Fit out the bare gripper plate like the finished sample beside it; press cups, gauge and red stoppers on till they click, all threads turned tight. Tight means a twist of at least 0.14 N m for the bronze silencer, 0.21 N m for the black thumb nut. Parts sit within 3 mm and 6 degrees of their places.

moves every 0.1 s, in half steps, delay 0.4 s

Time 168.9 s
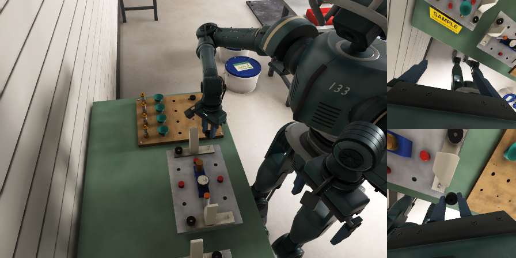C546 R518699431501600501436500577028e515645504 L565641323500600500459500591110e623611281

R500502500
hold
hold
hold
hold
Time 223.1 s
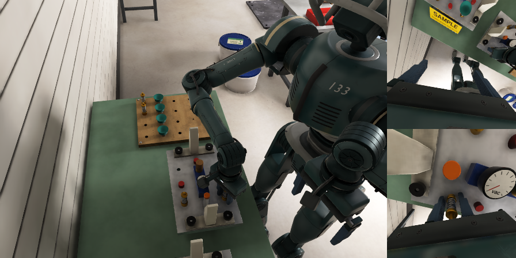C546 R529710375501600501437500577032e506651446 L565641323500600500459500591110e623611281

R500444500
R500420500
R500408503
R493404510
R484410523
R468428547e478446548
R453448568e478444575
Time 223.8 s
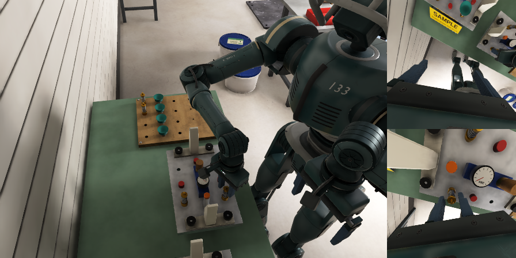C546 R529697375501600501437500577032e505647446 L565641323500600500459500591110e623611281

R445472579e488468588
R443488584e497486596
R443496584
R441500584501500501500
R442502585
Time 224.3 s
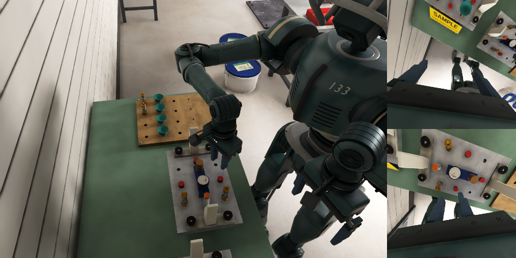C546 R521677387501600500437500577032e500633456 L565641323499600500459500591110e623611281

R441502584
R441504584
R443508584
R443510584
R441510584
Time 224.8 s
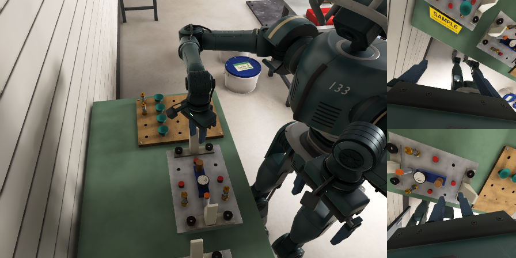C546 R503676414501600501437500577032e503630488 L565641323500600500459500591110e623611281

R441514584
R441518584
R442520582
R443522581499500501500
R443524581
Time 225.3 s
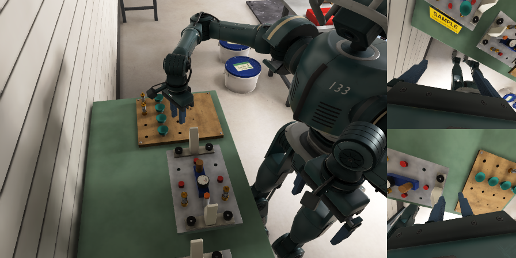C546 R487679438501600501437500577032e513629507 L565641323499600500459500591110e623611281

R443526581
R443528581
R443528581
R443530581
R445532579
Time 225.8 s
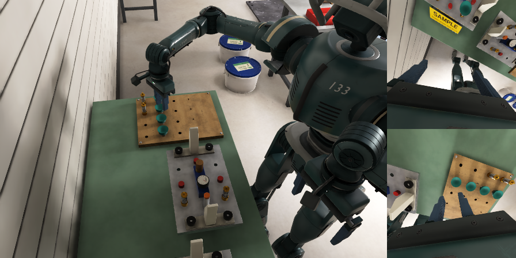C546 R473684459501600500437500577032e520628515 L565641323499600500459500591110e623611281

R447538576
R450546571
R462556554
R472562537
R485554519
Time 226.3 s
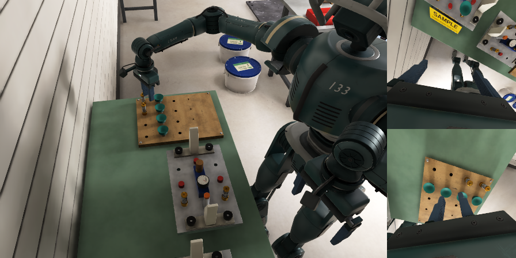C546 R458693482501600500437500577032e522629518 L565641323499600500459500591110e623611281

R496540504
R500520497
R500506497
R500500500
hold
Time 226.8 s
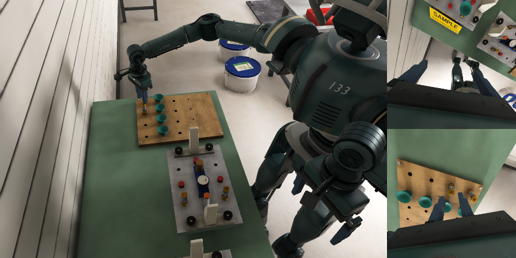C546 R450709493501600500437500577032e519635513 L565641323500600500459500591110e623611281

hold
R500520500
R500542500500502500500
R500554500
R500558500
R500554500
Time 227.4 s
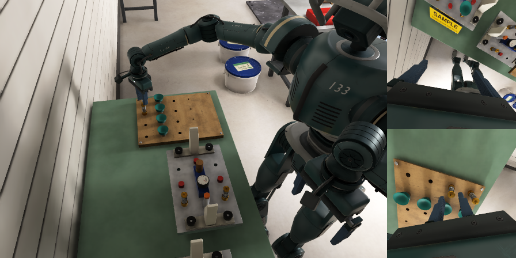C546 R450710493500600501437500577032e519635513 L565641323500600500459500591110e623611281

R501546499
R500526500
R500510500
hold
hold
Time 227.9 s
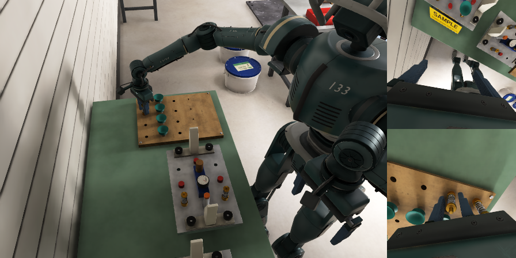C546 R450725493500600501437500578032e517642508 L565641323500600500459500591110e623611281

R500500500500500500481
hold
hold
hold
hold
hold
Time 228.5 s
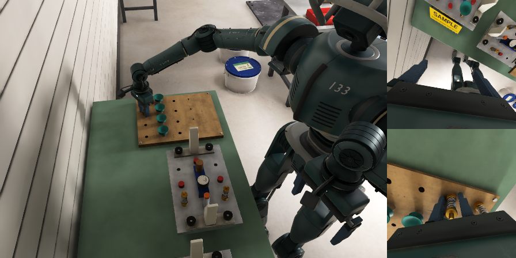C546 R450727493500600501437500578024e517642508 L565641323500600500459500591110e623611281

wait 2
R500472500
R503446494
R515436468
R529442438
R537448423e501472511
R540454417e500482506
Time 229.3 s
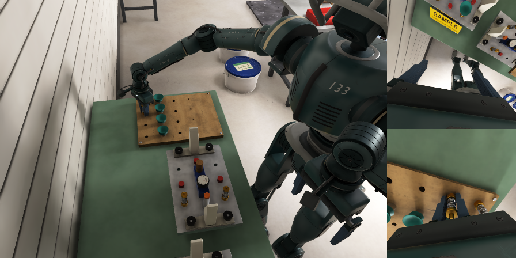C546 R450725493500600501437500578021e518641509 L565641323500600500459500591110e623611281

R542458414e496488499
R544460413e490494491
R542462411
R542466411
R542470411
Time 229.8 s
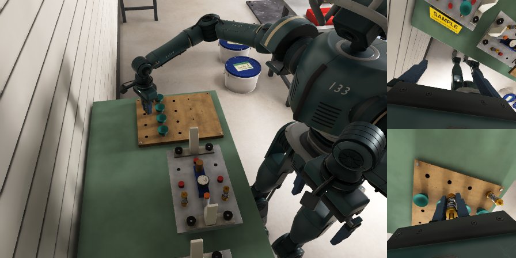C546 R459708474500600501437499578021e519634513 L565641323500600500459500591110e623611281

R542474409
R543480407
R543484407501498499500
R545488406
R545492406
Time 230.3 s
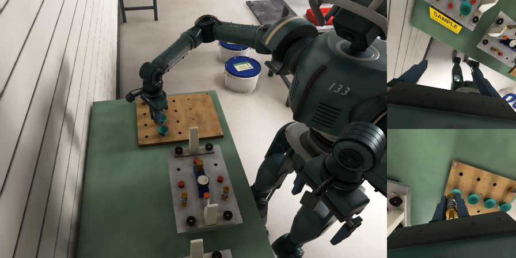C546 R470699449500600501437500578021e514635507 L565641323500600500459500591110e623611281

R545496408e473506435
R543498407
R541504413
R536510425
R523520453
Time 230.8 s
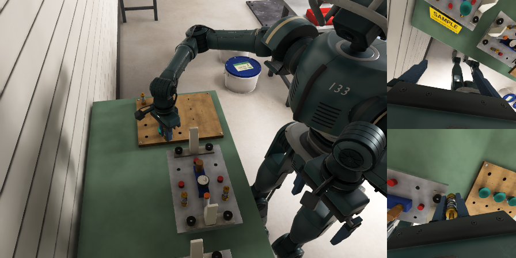C546 R481695425501600501437499577021e507637495 L565641323500600500459500591110e623611281

R509528481
R503520494
hold
hold
hold
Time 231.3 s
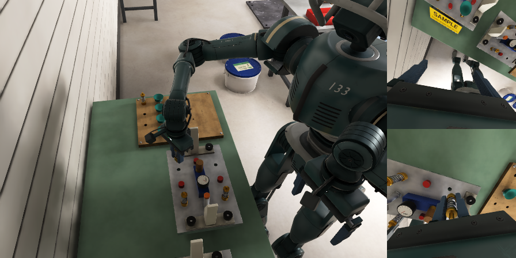C546 R491699404501600502437499577021e503641477 L565641323500600500459500591110e623611281

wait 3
R501510501
R501520501
R499524501
R500520500497500500500
R500518500
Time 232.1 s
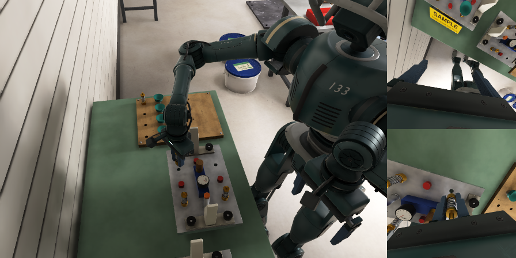C546 R491700404501600501437500577021e503642477 L565641323500600500459500591110e623611281

R500516500
R500514500
R500514500
R500516500
R500514500
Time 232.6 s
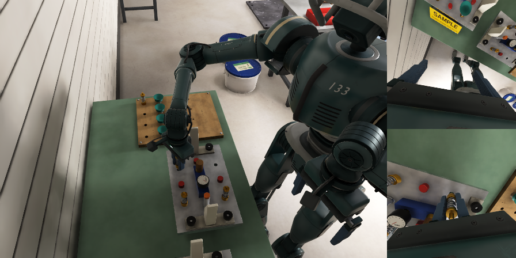C546 R491706404501600500437500577021e504644477 L565641323500600500459500591110e623611281

R500508500
hold
hold
R501504501500500500511
hold
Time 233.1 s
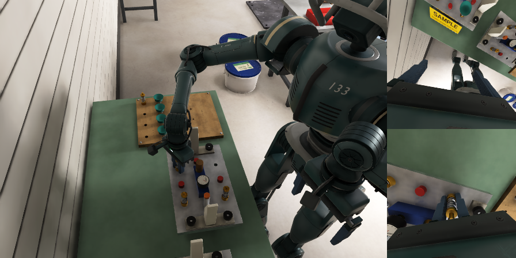C546 R491710404501600500437500577021e504646477 L565641323500600500459500591110e623611281

R500502500
hold
hold
hold
R499474501
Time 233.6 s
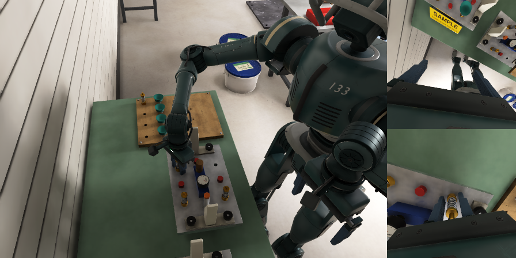C546 R491710404501600500437500577032e504646477 L565641323500600500459500591110e623611281

R499444501
R500418500
R500406503
R496404513
R487412529
R475440558
R465474581
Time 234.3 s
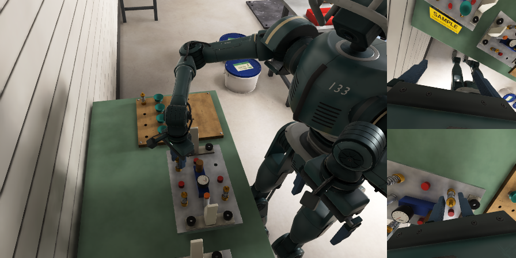C546 R491697404500600500437500577032e502639478 L565641323500600500459500591110e623611281

R460498593
R461516594
R461524591503500500500
R460524593
R460524593
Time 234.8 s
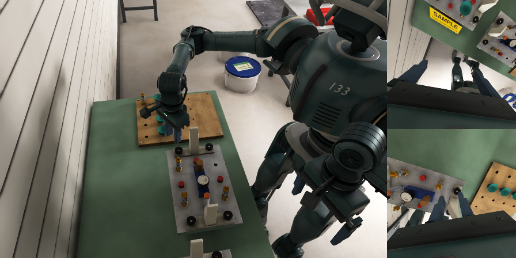C546 R485680419500600500437501577032e506633493 L565641323500600500459500591110e623611281

R461526594e534488552
R461524591
R461524591
R461526591
R460526593
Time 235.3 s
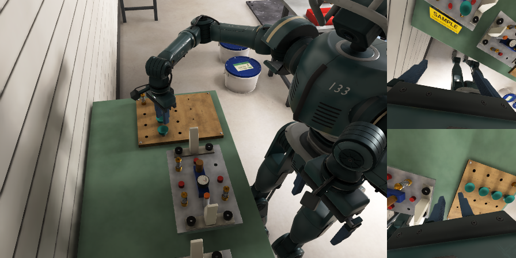C546 R475686443501600501437500577032e513632506 L565641323500600500459500591110e623611281

R461524591
R460524593
R461524591
R461524591
R460524593
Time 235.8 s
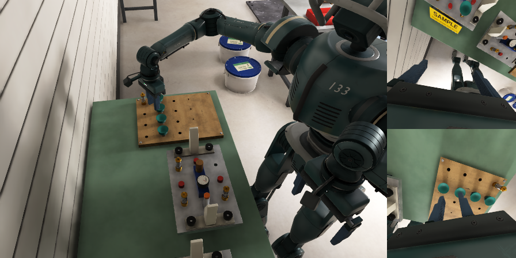C546 R463694471501600501437500577032e522630517 L565641323500600500459500591110e623611281

R461528588
R463530583
R468530568
R481532542
R492532515
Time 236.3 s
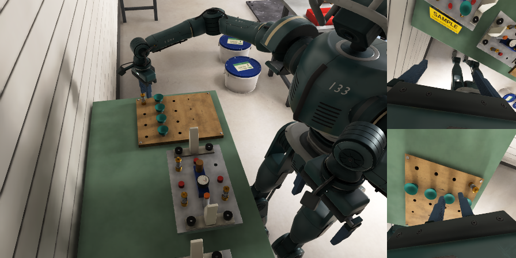C546 R453701498501600501437500577032e522632517 L565641323499600500459500591110e623611281

R497520503
hold
hold
hold
hold
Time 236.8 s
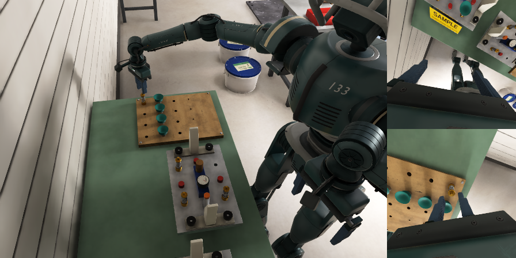C546 R447709510501600501437500577032e519635513 L565641323500600500459500591110e623611281

R500520497499502501500
R500542497
R499554499
R500558500
R500554500
R500546500
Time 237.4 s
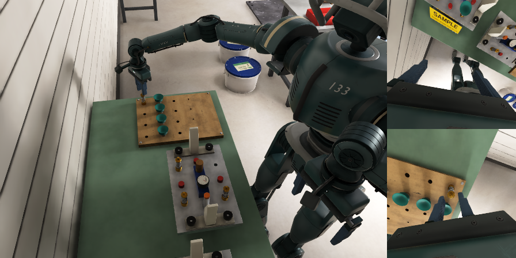C546 R447712510500600501437499578032e519637512 L565641323499600500459500591110e623611281

R500526500
R500508500
R500502500
hold
hold
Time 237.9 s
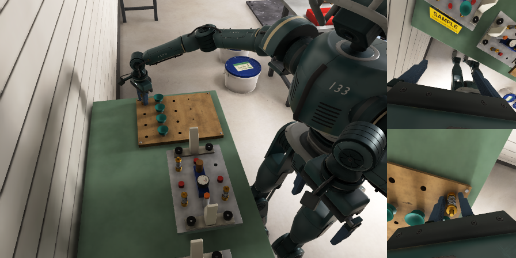C546 R447726510500600501437499578032e517643507 L565641323500600500459500591110e623611281

R500500500500500500481
hold
hold
hold
hold
hold
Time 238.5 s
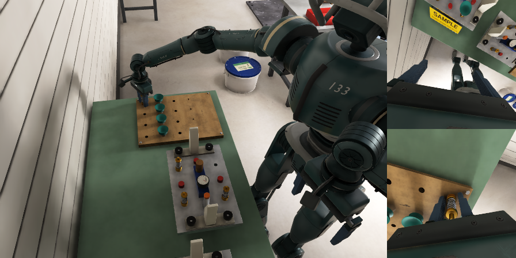C546 R447727510500600501437499578022e517644507 L565641323500600500459500591110e623611281

R500472500
R506444497
R526432483
R551434465
R568444454
R578456446
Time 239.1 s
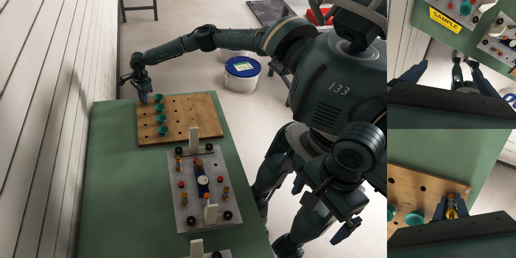C546 R447723510500600501437499578021e517642508 L565641323500600500459500591110e623611281

R583462443
R585466442
R583468443
R583468440
R580470438
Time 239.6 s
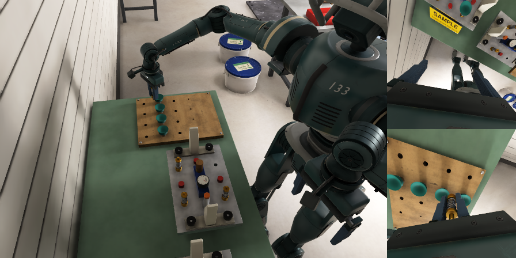C546 R466706497499600501437499578021e531629525 L565641323500600500459500591110e623611281

R577472435
R574474430
R571476424500500497500
R565480419
R561484415
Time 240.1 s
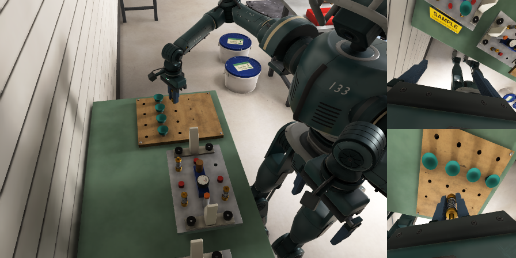C546 R486699482499600501437499578021e539623530 L565641323500600500459500591110e623611281

R552486412e450522466
R549490410
R545492406
R542496403
R536496403
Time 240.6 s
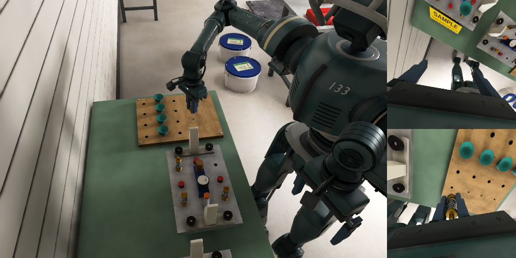C546 R505693457500600501437499578021e532627526 L565641323500600500459500591110e623611281

R536496400
R536500400
R536506403
R531518415e467526408
R525530431497498500500
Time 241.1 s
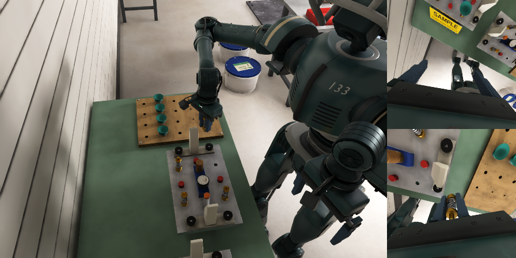C546 R516691430501600501437500578021e513638504 L565641323500600500459500591110e623611281

R515534460
R506532487
R501522499
hold
hold
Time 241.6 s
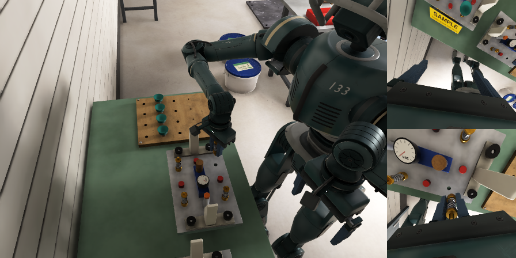C546 R523697409501600500437500577021e505646482 L565641323500600500459500591110e623611281

R499498501
hold
hold
hold
R499510499503500500500
R499520499
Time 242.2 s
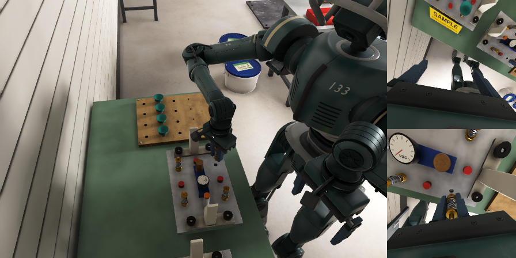C546 R523700409501600500437500577021e506647482 L565641323500600500459500591110e623611281

R499522499
R500520500
R500518500
R500516500
R500514500500502500500
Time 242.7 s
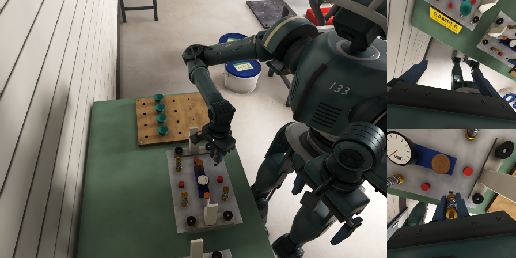C546 R523703409501600501437499577021e506649481 L565641323500600500459500591110e623611281

R500514500
R500516500
R500516500
hold
R500502500
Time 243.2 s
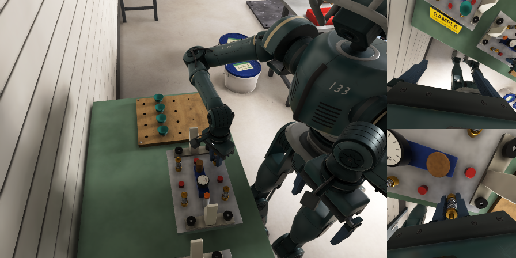C546 R523708409501600501437500578021e507651482 L565641323500600500459500591110e623611281

hold
hold
R500500500500500500511
hold
hold
hold
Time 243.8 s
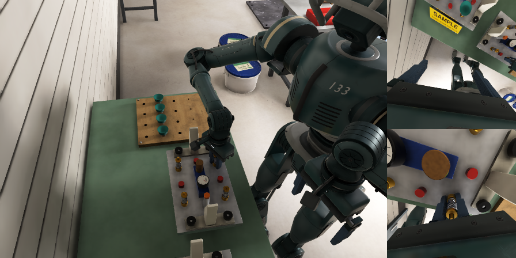C546 R523710409501600501437499578021e507652482 L565641323500600500459500591110e623611281

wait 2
R499472501
R499442501
R500420500
R499408501
R493402507
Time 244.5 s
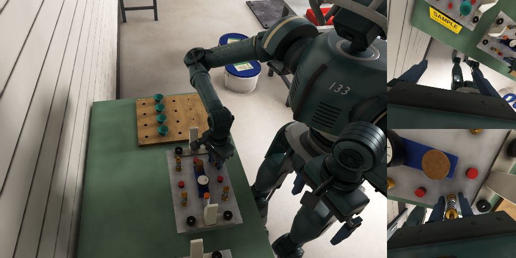C546 R523708409501600501437499578032e507651482 L565641323500600500459500591110e623611281

R484406518501500499523
R465420536
R447436552
R437460564
R430480572
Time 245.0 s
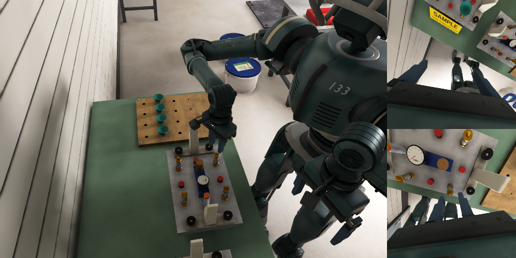C546 R521683411501600501437500578032e504640482 L565641323500600500459500591110e623611281

R427500572
R427516572
R430530569500500503500e537490560
R435544566e535492551
R439554561
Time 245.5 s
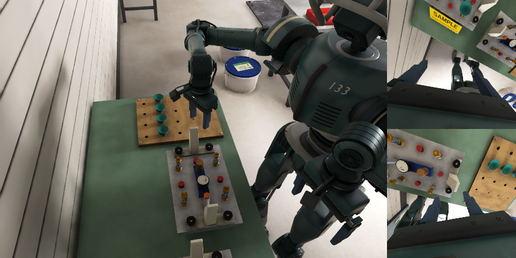C546 R504673429501600501437500578055e510633501 L565641323499600500459500591110e623611281

R441562557
R445568555
R447572552
R452576548
R457580542
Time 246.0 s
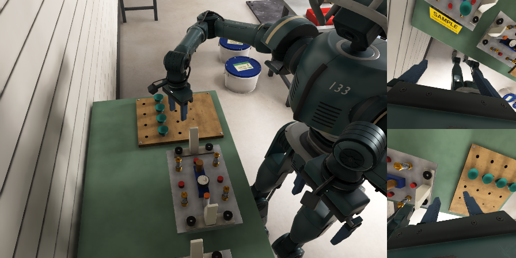C546 R487686447501600501437500578055e519632514 L565641323499600500459500591110e623611281

R466582531499500501500
R478576521
R491562510
R497542500
R499522499
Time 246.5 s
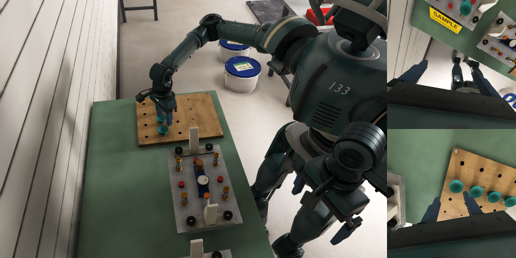C546 R475705459501600501437499578055e521635515 L565641323500600500459500591110e623611281

hold
hold
hold
hold
hold
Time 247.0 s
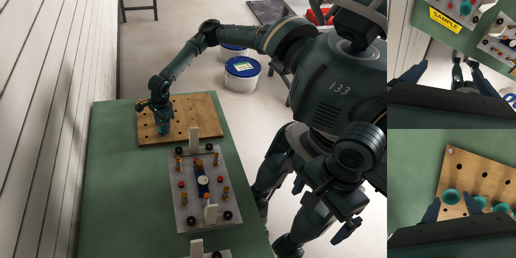C546 R473718461500600501437499578055e521640513 L565641323500600500459500591110e623611281

R503512500
R503524500500498500500
R501528501
R500526500
R500516500
R500506500
hold
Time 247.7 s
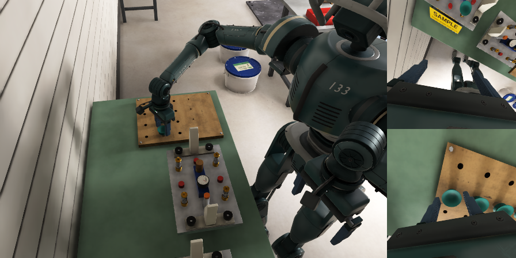C546 R473722461500600501436499577055e521641513 L565641323500600500459500591110e623611281

hold
R500500500500500500482
hold
hold
hold
